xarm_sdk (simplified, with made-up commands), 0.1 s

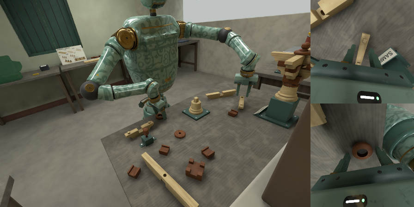R 251 -193 16, 2 21 -98, -99 12 1, 75. L 558 218 73, 0 0 -100, 95 30 0, 40. Base. Camera 788 -667 510, -67 55 -50, 68 72 -11
right.set_servo_cartesian([251.1, -192.9, 16.0, 179.7, 12.0, -97.1])
right.set_gripper_position(582)
left.set_servo_cartesian([558.0, 218.2, 72.7, -179.8, -0.1, 107.3])
left.set_gripper_position(307)
base.move(0.0, 0.0, 0.0)

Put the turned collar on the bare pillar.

right.set_servo_cartesian([251.9, -193.3, 13.6, 179.7, 12.0, -97.1])
base.move(0.1, 0.0, 0.0)
